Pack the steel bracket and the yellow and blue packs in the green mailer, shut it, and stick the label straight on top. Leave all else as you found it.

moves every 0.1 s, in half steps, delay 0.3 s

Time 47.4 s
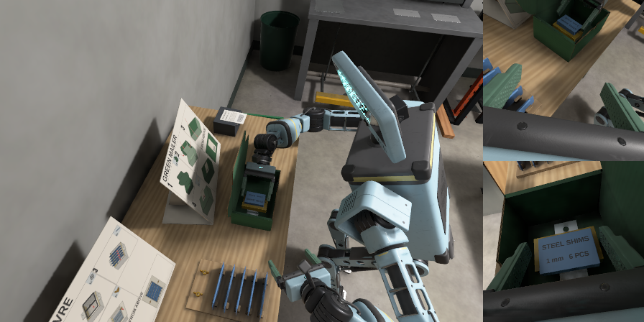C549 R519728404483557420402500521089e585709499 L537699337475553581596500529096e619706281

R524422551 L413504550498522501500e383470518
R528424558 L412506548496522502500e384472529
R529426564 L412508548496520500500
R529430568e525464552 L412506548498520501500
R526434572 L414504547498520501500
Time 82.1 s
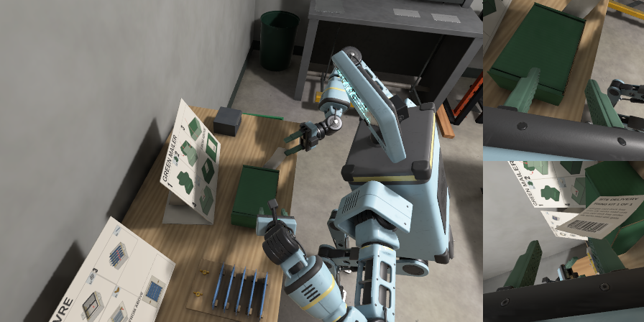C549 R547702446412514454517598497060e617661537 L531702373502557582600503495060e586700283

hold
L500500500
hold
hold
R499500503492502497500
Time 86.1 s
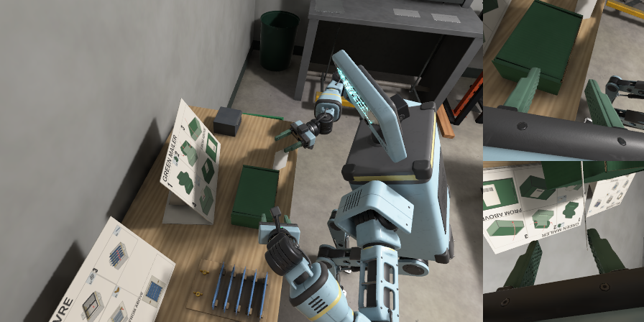C549 R544707454412514454547503412060e624696550 L532701370502557582600503495060e587701283

R500500500500500500460
R500500500500500500464
hold
hold
hold
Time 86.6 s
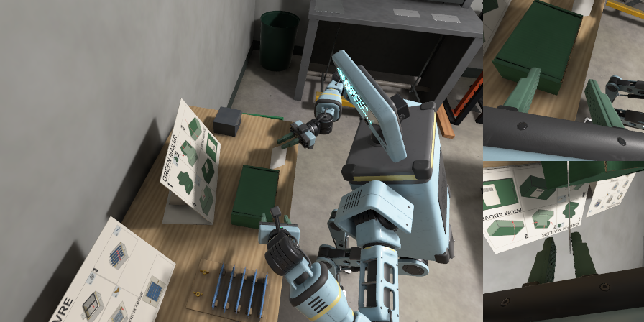C549 R544707454412514454547503412014e624696550 L532701370503557582600503495060e587701283

hold
R500492500503496505500 L480504508500500500460
R500486500508492511500 L457510518500500500460
R498478501514486518500 L436516529500500500460
R500474500517482520500 L425518533500500500462
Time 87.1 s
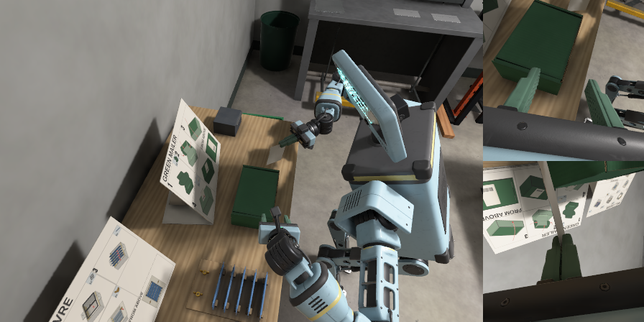C549 R544706454413513453548505413000e624696550 L530701370502557582600503495053e586700283

R502470499518480522500 L430516530
R500472496519478524500 L445514524500498500500
R499474489519478524500 L465510516
R498478483519480524500 L481504508
R493482474519480524500 L492500502
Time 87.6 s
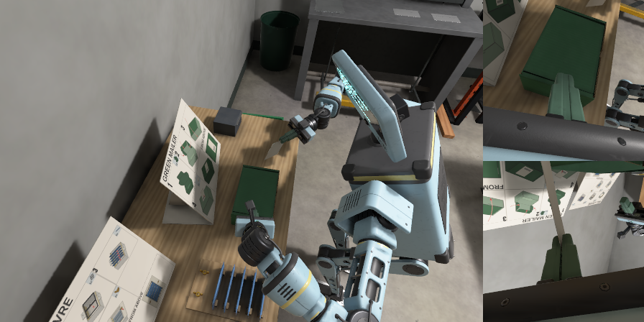C549 R544700454419506442558525422000e628693552 L514704377503557582600502495000e573695288

R489486467519480524500 L496500502
R488492459517480525500
R487496455517480525500
R486498451518480522500
R484496448518480522500
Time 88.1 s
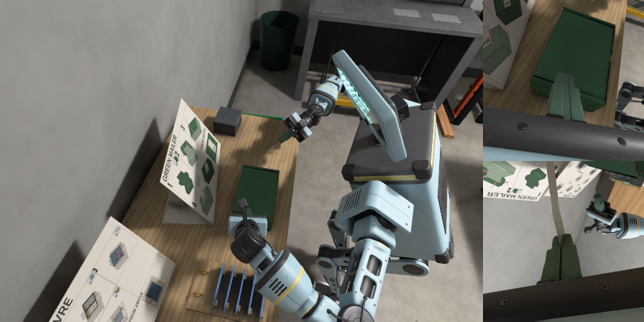C549 R542695447431501427563552441000e625691550 L510705379503557582600502495000e569693290

R480500445519480524500
R478506441519480524500
R474510437518480522500
R472514433518482522500
R468516431517482523500
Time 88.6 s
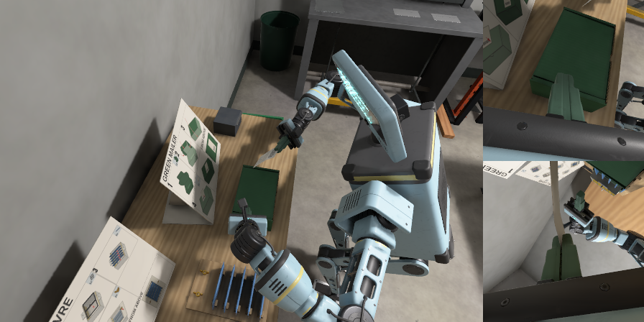C549 R537695431448501414557576467000e610693541 L510705379502557582600502496000e569693290

R468518431516482521500
R472516442514486518500e455516445
R480512458511490512500e470512459
R490508481
R497500495
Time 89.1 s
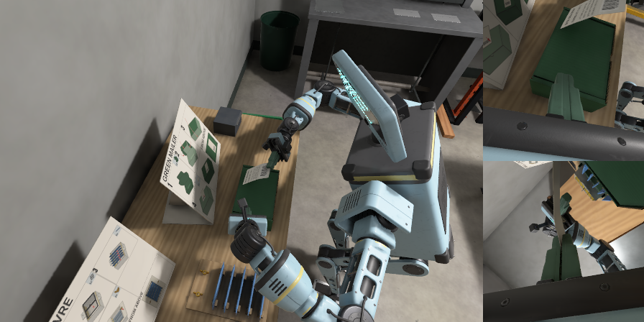C549 R529699414462506408545588487000e598696528 L510705379502557582600502496000e569693290

R500500500500500500500
hold
hold
R498506501499500494500 L500504509
R496512500497500486500 L499508519
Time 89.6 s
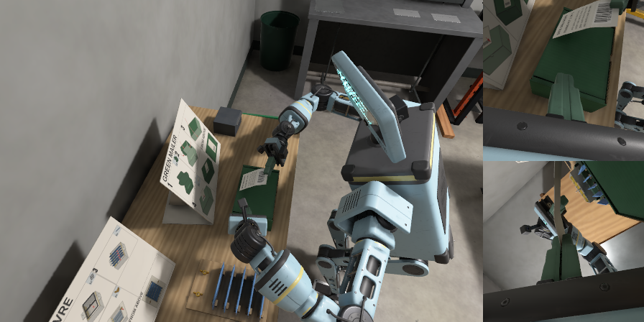C549 R527701410465508407542591492000e594697522 L510705379502557582600502496000e569694290

R495520498497498481500 L496512531
R494524497495498478500 L495514541
R497524499495500478500 L496516545
R502520499497500477500 L496514545
R506516499495500473500 L496514545
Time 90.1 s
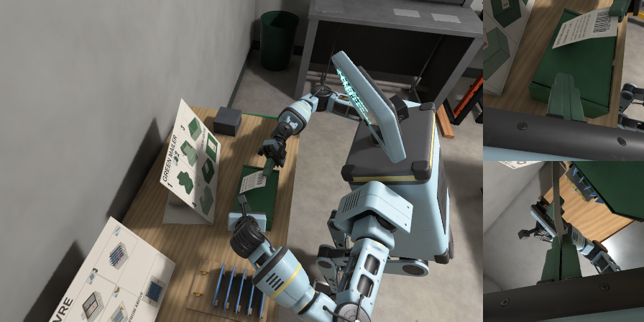C549 R526704410467510406551585491000e594698521 L510707384503557582600502495000e567693291

R508514498496500471500 L495516543
R508516498496500471500 L495514539
R508516498494500471500 L497512533
R506518499495498473500 L499508523
R504516500496498475500 L498504514
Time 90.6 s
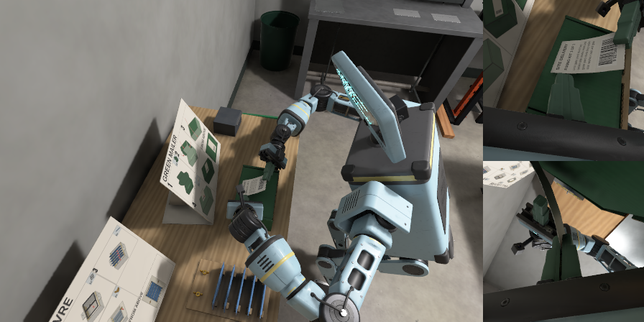C549 R527709410470514406571569487000e593697521 L509711396503557582600502495000e560691295

R502514499497500481500 L499502507
R502510499498500488500
hold
L500500500500502500500
hold
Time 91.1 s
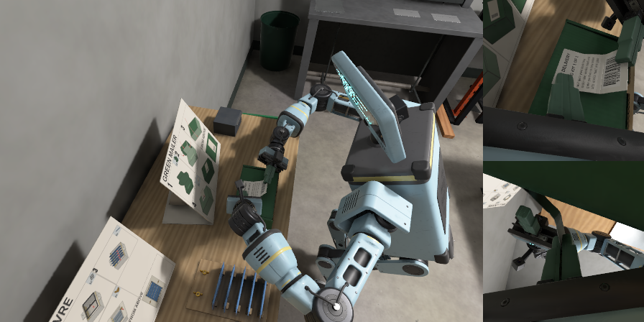C549 R528713410473516405584552485000e593696520 L508713401503557582600502495000e557690298

hold
L501502511
Re499500498 L505506522e490506507
L507512535
L507516544
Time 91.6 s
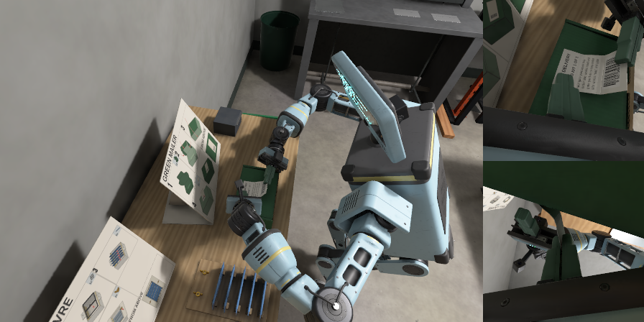C549 R529713410474516405585550485000e593696520 L508713401503557582600502495000e557690298

L508516545
L508520541
L507522530
L504522520
L501520511
